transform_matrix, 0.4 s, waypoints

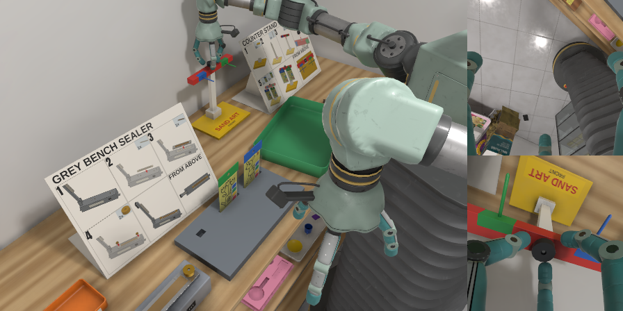R 271 -785 240, 0 0 -100, 97 23 0, 40, tips 0 -27 146, 25 15 146, -24 14 147. L 533 108 413, 0 0 -100, 0 -100 0, 142, tips 0 82 147, 71 -41 147, -71 -41 147. Base. Camera 823 329 892, -37 -65 -66, -86 51 -1
right matrix: -0.235 0.972 -0.003 0.271 0.972 0.235 -0.001 -0.785 -0.001 -0.003 -1.000 0.240; gripper: 0.040; thumb: 0.000 -0.027 0.146; index: 0.025 0.015 0.146; middle: -0.024 0.014 0.147
left matrix: 1.000 0.000 -0.002 0.533 0.000 -1.000 0.001 0.108 -0.002 -0.001 -1.000 0.413; gripper: 0.142; thumb: 0.000 0.082 0.147; index: 0.071 -0.041 0.147; middle: -0.071 -0.041 0.147
base: 0.000 0.000 0.000

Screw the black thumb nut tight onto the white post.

right matrix: -0.937 0.350 -0.003 0.271 0.350 0.937 -0.001 -0.786 0.002 -0.002 -1.000 0.241; gripper: 0.041; thumb: 0.000 -0.028 0.147; middle: -0.024 0.014 0.146
left matrix: 1.000 0.001 -0.001 0.532 0.001 -1.000 0.000 0.108 -0.001 0.000 -1.000 0.413
